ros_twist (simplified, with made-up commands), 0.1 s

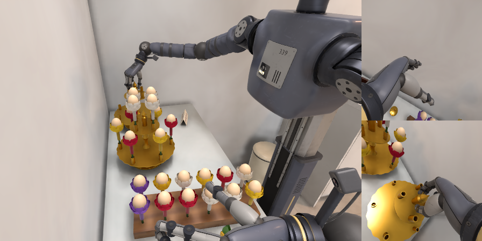R 506 -580 231, -1 0 -100, 85 52 -1, 30, tips 15 25 124, 23 70 126, 6 69 125, -10 40 66, -21 40 59. L 478 322 407, 54 -83 -16, -84 -53 -10, 96, tips 15 12 123, 21 -106 124, 4 -106 125, -13 -107 122, -28 -104 102. Base. Camera 554 507 691, -24 -81 -53, -96 26 3

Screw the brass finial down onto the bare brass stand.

right_twist: {linear: {x: -0.003, y: -0.001, z: -0.004}, angular: {x: 0.02, y: 0.01, z: 1.61}}
right_gripper: {position: 0.030}
right_thumb: {thumb_x: 0.000, thumb_y: 0.000, thumb_z: 0.000}
right_index: {index_x: 0.000, index_y: 0.000, index_z: 0.000}
right_middle: {middle_x: 0.000, middle_y: 0.000, middle_z: 0.000}
right_ring: {ring_x: 0.000, ring_y: 0.000, ring_z: 0.000}
right_little: {little_x: 0.000, little_y: 0.000, little_z: 0.000}
left_twist: {linear: {x: 0.000, y: 0.000, z: 0.000}, angular: {x: 0.00, y: 0.00, z: 0.00}}
left_gripper: {position: 0.096}
left_thumb: {thumb_x: 0.000, thumb_y: 0.000, thumb_z: 0.000}
left_index: {index_x: 0.000, index_y: 0.000, index_z: 0.000}
left_middle: {middle_x: 0.000, middle_y: 0.000, middle_z: 0.000}
left_ring: {ring_x: 0.000, ring_y: 0.000, ring_z: 0.000}
left_little: {little_x: 0.000, little_y: 0.000, little_z: 0.000}
cmd_vel: {linear: {x: 0.000, y: 0.000}, angular: {z: 0.00}}
